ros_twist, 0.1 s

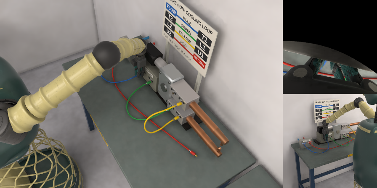R 847 -17 72, -1 0 -100, -2 -100 0, 14. Camera 227 -1034 1321, 34 54 -78, 85 -52 1

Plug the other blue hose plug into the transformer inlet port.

twist: {linear: {x: -0.001, y: 0.005, z: 0.006}, angular: {x: -0.06, y: 0.03, z: -0.01}}
gripper: {position: 0.036}
